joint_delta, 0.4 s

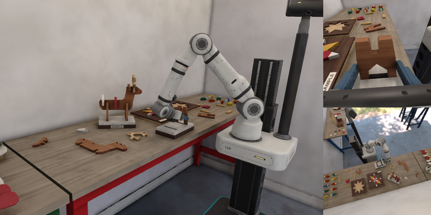R joints 53 38 120 -49 81 162, 128 -362 80, -92 -2 -39, -2 100 0, 78. Torso joints 435. Base. Camera 1272 358 490, -77 -58 -26, -61 79 5

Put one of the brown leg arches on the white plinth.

R502500501502490498490 T499 B500500500
